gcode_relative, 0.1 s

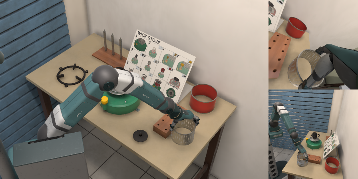R 133 -613 144, 0 -1 -100, 10 -100 0, 96, tips 16 -18 120, 22 112 121, 4 110 124. Base. Camera -827 -122 1427, 69 -17 -70, -24 -97 0

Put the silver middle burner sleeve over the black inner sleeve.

G91 G1 X13.5 Y8.4 Z17.6 A-0.1 B0.0 C1.5 S96.0
